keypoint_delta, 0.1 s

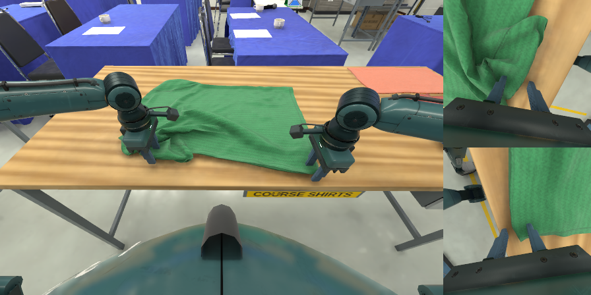R 251 403 281, 2 100 5, -1 -5 100, 39. L -201 400 339, 0 100 7, -1 7 -100, 44. Base. Head 0 48. Camera 1224, 0 74 67, 100 0 0

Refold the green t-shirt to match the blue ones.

R500500500 L500503500 B500500500
